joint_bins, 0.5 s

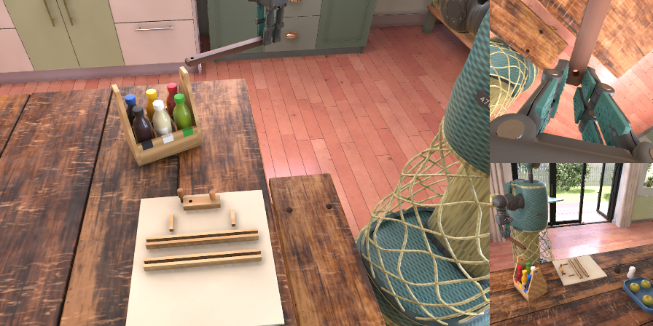R joints 167 79 23 127 -76 -91 33, 514 -441 262, 1 0 -100, 15 -99 0, 19. Torso joints 589. Camera 941 412 741, -27 -65 -71, -92 39 0

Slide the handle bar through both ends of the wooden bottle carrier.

99 161 153 137 101 111 140 0 128
